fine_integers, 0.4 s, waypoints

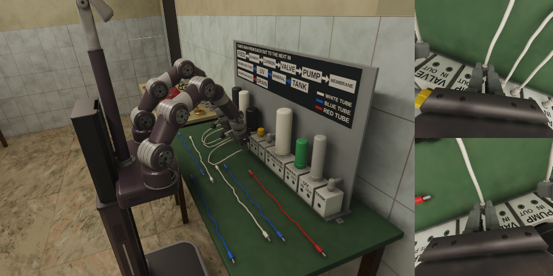R 535 50 73, 29 16 -94, 6 98 19, 13. L 536 189 71, 30 -18 -94, -7 98 -21, 13. Base. Camera 4 -1020 759, 26 85 -46, 94 -34 -9
53487,5041,7339,1315,28367,2547,1287,53595,18897,7146,-1441,28306,-2816,1280,0,0,0

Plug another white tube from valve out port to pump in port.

54673,5944,5823,450,28358,2961,0,54713,19063,5766,-578,28311,-3033,39,4,24,1
